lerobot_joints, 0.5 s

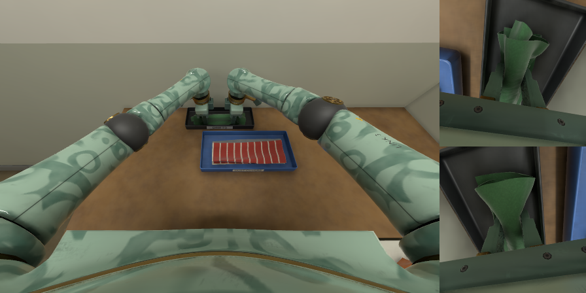R joints 78 2 -84 40 97 -88 -26, 618 -61 31, 9 4 -100, -100 -2 -9, 25. L joints 69 0 -57 41 78 -99 -26, 617 66 30, 8 -5 -100, 100 0 8, 26. Torso joints 324. Base. Head 0 58. Camera 141 0 545, 53 0 -85, 0 -100 0
{"right_j1.pos": 78.2, "right_j2.pos": 2.1, "right_j3.pos": -83.9, "right_j4.pos": 40.5, "right_j5.pos": 97.2, "right_j6.pos": -87.5, "right_j7.pos": -26.1, "right_grip.pos": 22, "left_j1.pos": 69.3, "left_j2.pos": 0.1, "left_j3.pos": -57.3, "left_j4.pos": 41.2, "left_j5.pos": 78.1, "left_j6.pos": -98.7, "left_j7.pos": -26.1, "left_grip.pos": 24, "t1.pos": 323.9, "forward.pos": 0.0, "left.pos": 0.0, "turn_left.pos": 0.0, "pan.pos": 0.1, "tilt.pos": 58.0}

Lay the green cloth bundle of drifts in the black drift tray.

{"right_j1.pos": 78.4, "right_j2.pos": -1.2, "right_j3.pos": -82.5, "right_j4.pos": 33.1, "right_j5.pos": 99.1, "right_j6.pos": -88.8, "right_j7.pos": -30.3, "right_grip.pos": 14, "left_j1.pos": 71.1, "left_j2.pos": -2.3, "left_j3.pos": -56.6, "left_j4.pos": 34.5, "left_j5.pos": 78.8, "left_j6.pos": -97.9, "left_j7.pos": -29.7, "left_grip.pos": 15, "t1.pos": 323.8, "forward.pos": 0.1, "left.pos": 0.0, "turn_left.pos": 0.0, "pan.pos": 0.2, "tilt.pos": 58.0}
